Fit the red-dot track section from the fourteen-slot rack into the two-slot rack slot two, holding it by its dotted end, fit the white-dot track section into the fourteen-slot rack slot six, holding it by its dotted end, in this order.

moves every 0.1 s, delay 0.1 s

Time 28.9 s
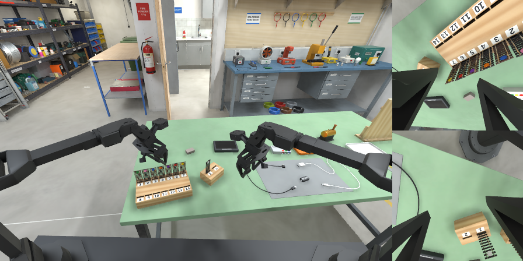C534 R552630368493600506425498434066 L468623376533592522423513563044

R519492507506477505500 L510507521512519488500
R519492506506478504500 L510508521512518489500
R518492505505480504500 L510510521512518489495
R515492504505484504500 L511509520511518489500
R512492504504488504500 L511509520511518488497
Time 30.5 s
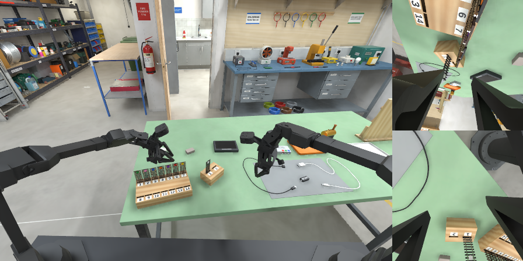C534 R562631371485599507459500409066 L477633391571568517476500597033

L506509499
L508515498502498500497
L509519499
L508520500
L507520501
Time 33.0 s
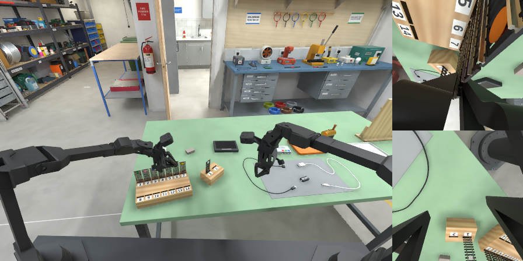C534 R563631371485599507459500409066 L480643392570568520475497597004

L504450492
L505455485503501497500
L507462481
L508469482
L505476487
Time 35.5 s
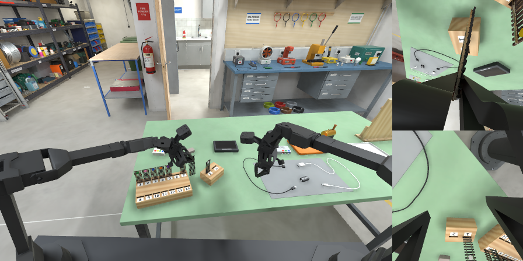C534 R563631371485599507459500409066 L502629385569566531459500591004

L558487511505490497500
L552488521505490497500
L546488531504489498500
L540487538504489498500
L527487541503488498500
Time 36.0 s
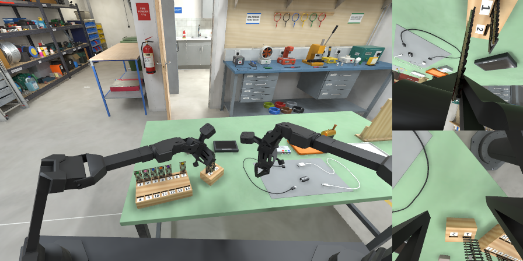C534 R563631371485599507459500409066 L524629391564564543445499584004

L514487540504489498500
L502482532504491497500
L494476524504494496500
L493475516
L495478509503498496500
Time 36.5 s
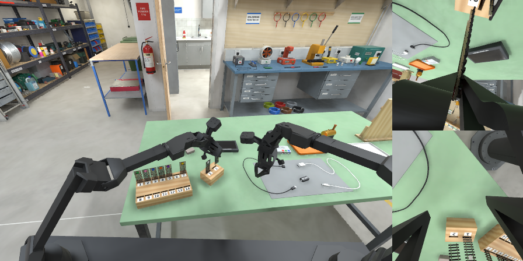C534 R563631371485599507459500409066 L528628403559562552435498576004

hold
L500480501
L500482500502500497500
L500493501501500498500
L500505502499499499500
L499512503498499499500
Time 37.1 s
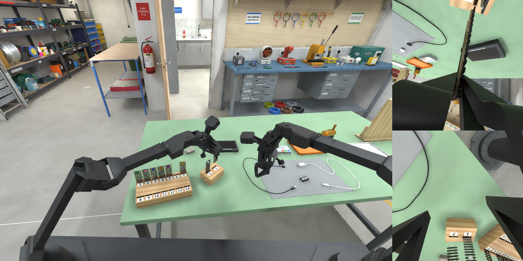C534 R563631371485599507459500409066 L527628404559562553434498575004

L498517504
L497514505499499498500
L497509505499499498500
L498505504500499498500
L499502503
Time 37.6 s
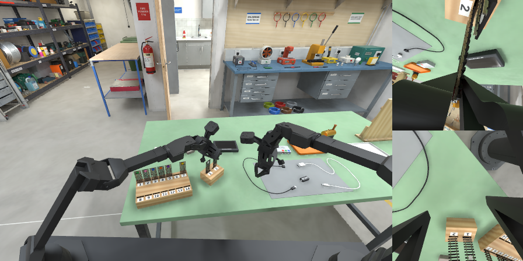C534 R563631371485599507459500409066 L527636405558563551434500575004

hold
hold
hold
hold
hold
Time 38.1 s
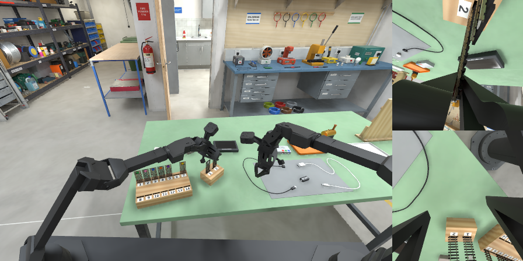C534 R563631371485599507459500409066 L527637405559563551434501575004

hold
hold
L501481500502500498500
L503467499504500497500
L503465498505500497500
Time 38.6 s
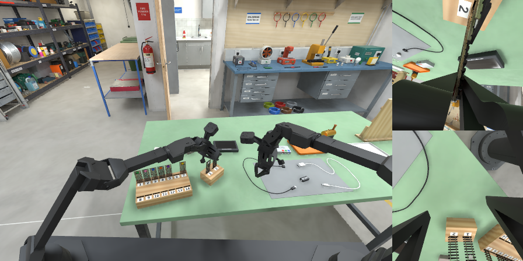C534 R563631371485599507459500409066 L527637405559563552434501575004

L503466496506501497500
L503470495
hold
hold
hold
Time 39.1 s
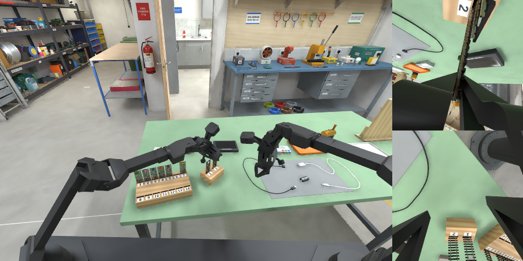C534 R563631371485599507459500409066 L527636405558563553434498575004

hold
L501463499504500494500
L500459499504499494500
L499460500
L497464500
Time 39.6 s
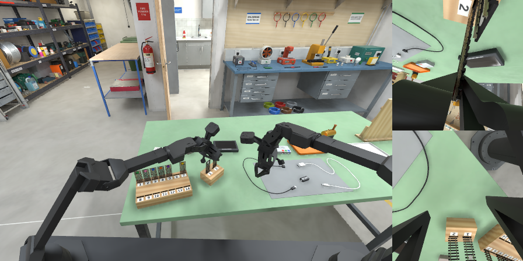C534 R563631371485599507459500409066 L527635405558562553434498575004

L497467499504500495500
hold
hold
hold
hold
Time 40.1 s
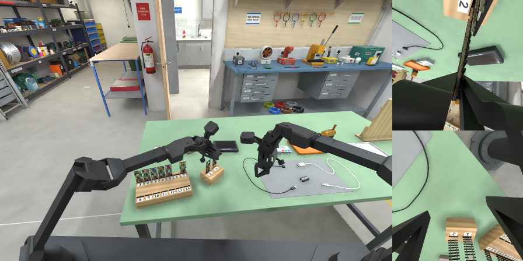C534 R563631371485599507459500409066 L526634405558561554433498575004

L500481500503500497500
L500491500502500498500
L500495500
L501496500
L501494500
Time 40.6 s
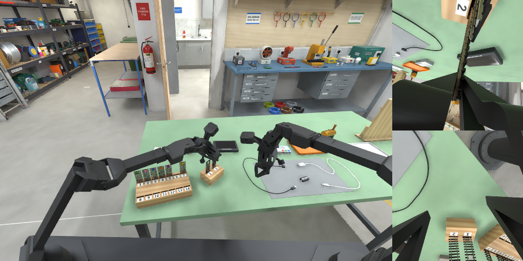C534 R563631371485599507459500409066 L526636405558561554433497575004

L501493500
hold
hold
hold
L503488497
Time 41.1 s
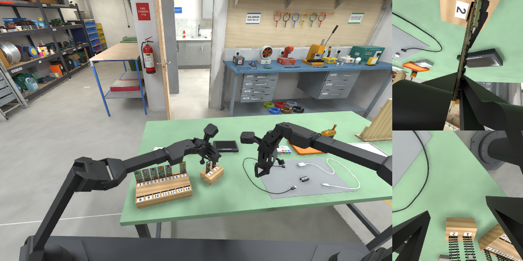C534 R563631371485599507459500409066 L526637405558561554433497575004

L505487495
L505488493502501498500
L504487493
L502482493503501498500
L501475494
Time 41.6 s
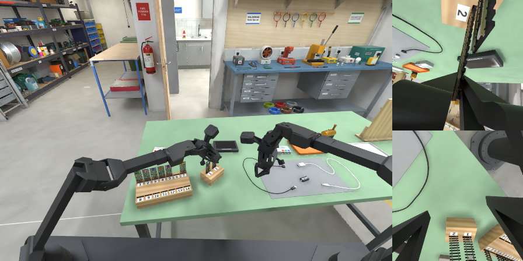C534 R563631371485599507459500409066 L526638404558561554433497575004

L501478497502500497500
L501483501500500497500
L501484502
hold
hold
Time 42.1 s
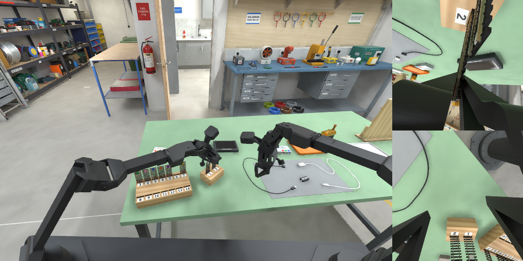C534 R563631371485599507459500409066 L526639403557562553434497575004

hold
L502487504500499499500
L502490505499499500500
L502497504498499501500
L500503503
L500505503
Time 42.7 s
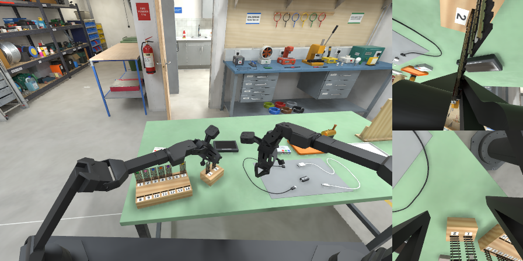C534 R563631371485599507459500409066 L526639404556564552433498574004

L500505503500500499500
L500508503
L500508502
L500505501
L501502500501500498500
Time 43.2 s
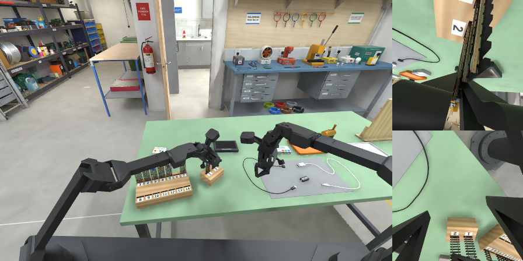C534 R563631371485599507459500409066 L526645404555566551433498574004

L501499500
hold
hold
hold
L502482501502500497500
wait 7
L502482501502500497524
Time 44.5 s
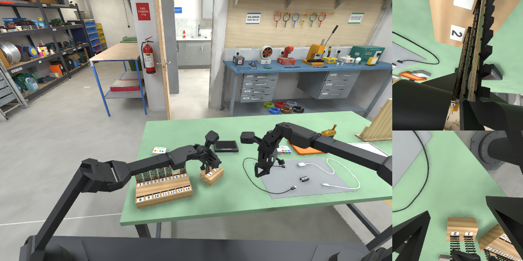C534 R563631371485599507459500409066 L526647404556565552433498574004

hold
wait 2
L501481500
L498477496501500498500
L494473492
L490468487500499499500
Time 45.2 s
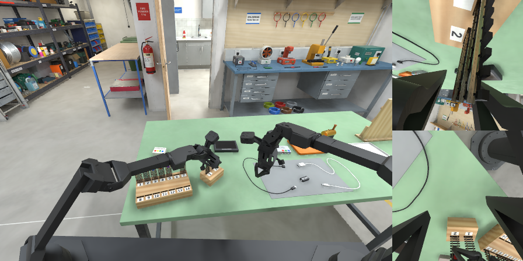C534 R563631371485599507459500409066 L526647404555565551433498574028

L488462484500498500500
L486465481500498501500
L485471481499498502500
L487475484499499501500
L490476489500499500500
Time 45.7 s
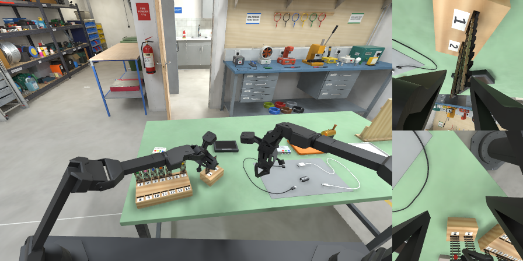C534 R563631371485599507459500409066 L521646398550570550431497573028

L494476493
hold
L500475497
hold
L502474499503500496472
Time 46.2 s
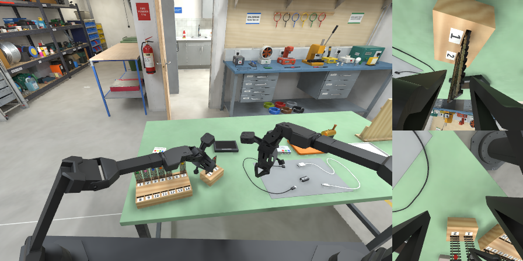C534 R563631371485599507459500409066 L518646396547573549431497572028

hold
hold
hold
L502472499
L503468500
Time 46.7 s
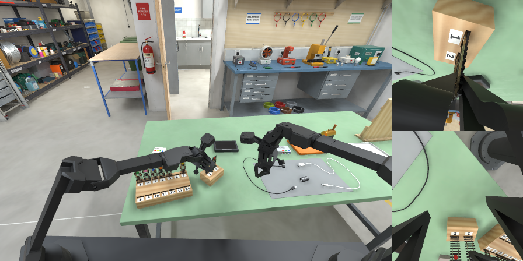C534 R563631371485599507459500409066 L517646396547573549431496572004

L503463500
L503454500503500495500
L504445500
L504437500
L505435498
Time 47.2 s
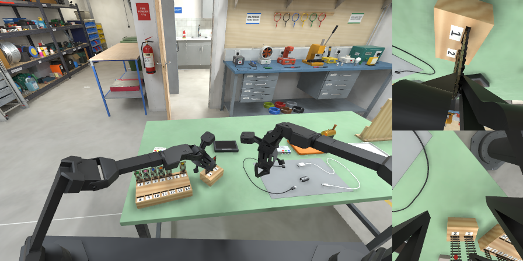C534 R563631371485599507459500409066 L517644396547574549430496572004

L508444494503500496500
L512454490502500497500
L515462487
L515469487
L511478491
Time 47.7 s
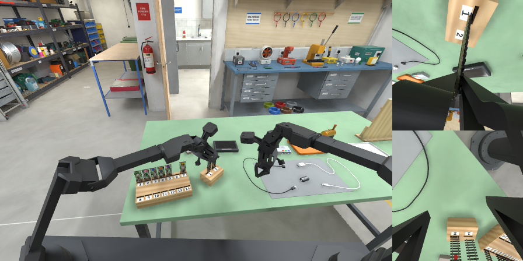C534 R563631371485599507459500409066 L520631394547573549430496571004

hold
hold
hold
L492483501502502497500
L481479500502506496500
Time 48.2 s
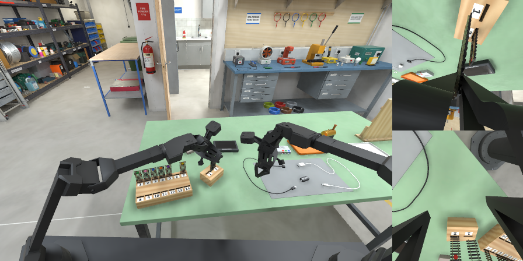C534 R563631371485599507459500409066 L522629391547573549430497572004

L465477499503511496500
L451470500503515495500
L442474500503517495500
L439481499501518495500
L439485497500518495500
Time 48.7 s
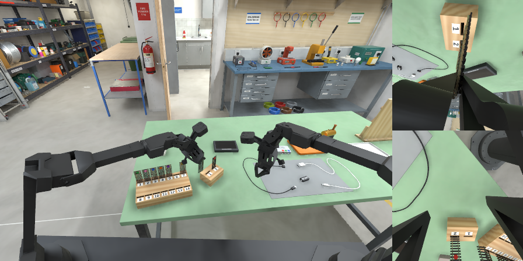C534 R563631371485599507459500409066 L507630390555574539447494585004

L440486496499518496500
L444486495499516496500
L450486494499515496500
L462486494499511496500
L474486495500508496500
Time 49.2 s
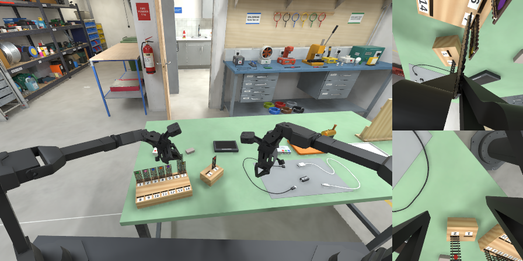C534 R563631371485599507459500409066 L484631389563574522472496596004

L486485495
hold
hold
hold
L501491501502501498500
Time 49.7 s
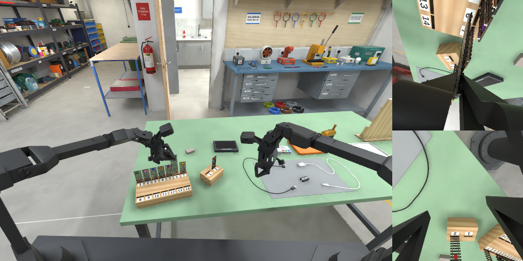C534 R563631371485599507459500409066 L479631388565574518476498597004

L502497503
L503497507503501497500
L503496511503501497500
L501496512
L500495512
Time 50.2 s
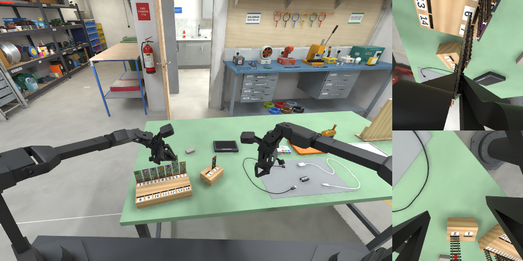C534 R563631371485599507459500409066 L480632389567573517479496598004

L500494510
L501494508
hold
hold
hold
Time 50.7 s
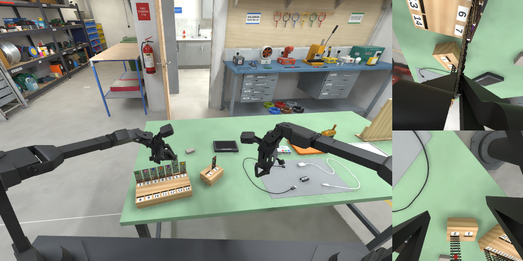C534 R563631371485599507459500409066 L479634391567572517479496598004

hold
L501495505
L500500504
L499503504
L499505503502499499500
L499503503
L499501503
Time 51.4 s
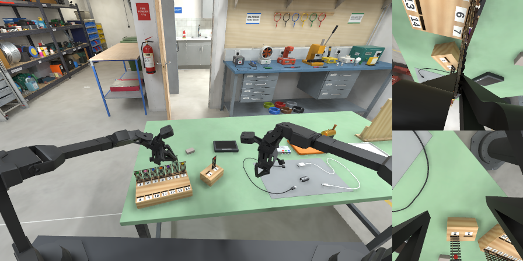C534 R563631371485599507459500409066 L479635392567572518479495598004

hold
hold
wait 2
L502496499500500499500
L503497496
L502498496
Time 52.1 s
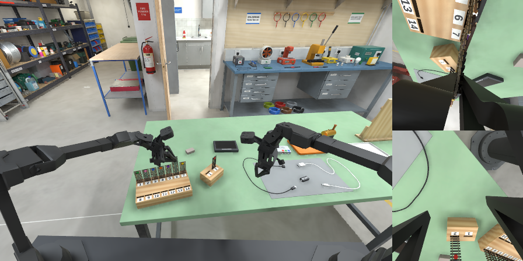C534 R563631371485599507459500409066 L479637392567572518479495598004

L501498497
L500496500500500498500
L499496500
L499498500500500499500
L500499500501500500500
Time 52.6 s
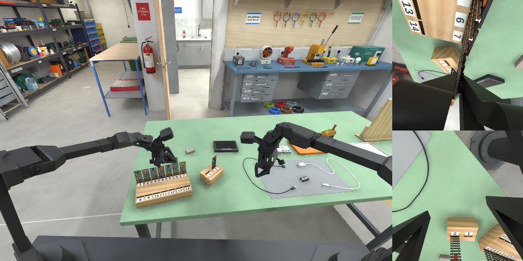C534 R563631371485599507459500409066 L479638391567572517479496598004

L501499500
hold
hold
hold
hold
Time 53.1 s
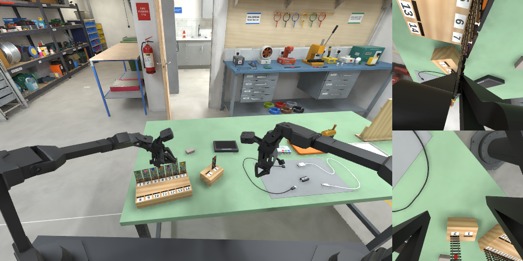C534 R563631371485599507459500409066 L479638391567572518480495598004

hold
hold
hold
hold
hold
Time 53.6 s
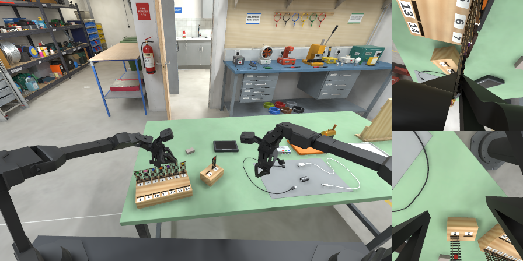C534 R563631371485599507459500409066 L479638391567572518480495598004

hold
hold
hold
hold
hold
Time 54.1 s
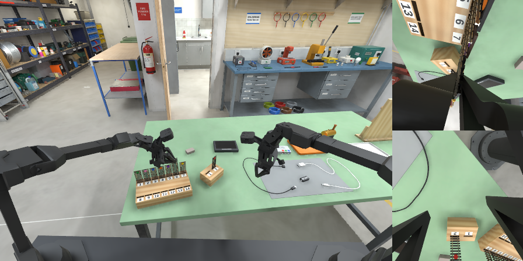C534 R563631371485599507459500409066 L479638391567572518479495598004

hold
L503495502501499500500
L505495503501499501500
L504499504500499501500
L503503505500499501500
